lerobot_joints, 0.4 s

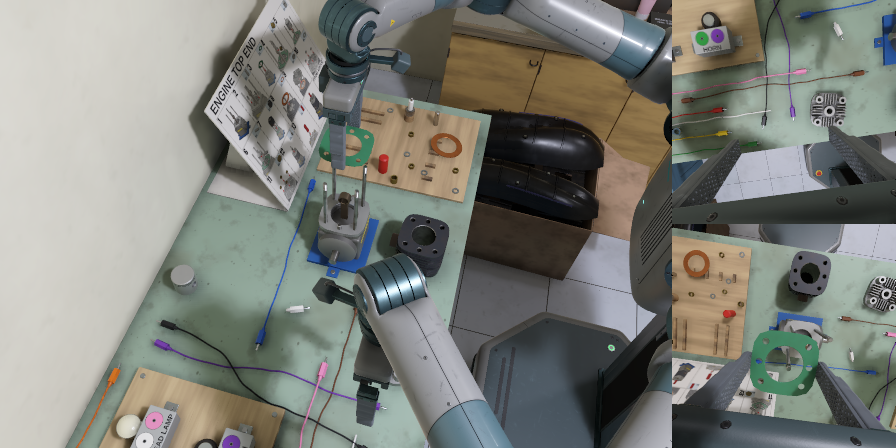R joints 105 11 -87 72 -78 100 -118, 668 -13 1085, 0 -1 -100, -1 100 -1, 94. L joints 117 65 -104 116 -76 95 -130, 506 379 1031, 0 0 -100, 0 -100 0, 128. Torso joints 654. Base. Camera 466 737 1924, 16 -55 -82, -96 -29 0
{"right_j1.pos": 104.6, "right_j2.pos": 11.3, "right_j3.pos": -86.5, "right_j4.pos": 72.1, "right_j5.pos": -78.3, "right_j6.pos": 100.4, "right_j7.pos": -118.2, "right_grip.pos": 73, "left_j1.pos": 116.5, "left_j2.pos": 64.7, "left_j3.pos": -103.6, "left_j4.pos": 115.7, "left_j5.pos": -75.6, "left_j6.pos": 94.7, "left_j7.pos": -129.7, "left_grip.pos": 100, "t1.pos": 654.0, "forward.pos": 0.0, "left.pos": 0.0, "turn_left.pos": 0.0}

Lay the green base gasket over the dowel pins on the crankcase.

{"right_j1.pos": 103.0, "right_j2.pos": 7.7, "right_j3.pos": -87.5, "right_j4.pos": 72.5, "right_j5.pos": -78.9, "right_j6.pos": 97.7, "right_j7.pos": -114.7, "right_grip.pos": 70, "left_j1.pos": 116.6, "left_j2.pos": 64.7, "left_j3.pos": -103.5, "left_j4.pos": 115.7, "left_j5.pos": -75.5, "left_j6.pos": 94.7, "left_j7.pos": -129.6, "left_grip.pos": 100, "t1.pos": 653.4, "forward.pos": 0.0, "left.pos": -0.2, "turn_left.pos": 0.0}
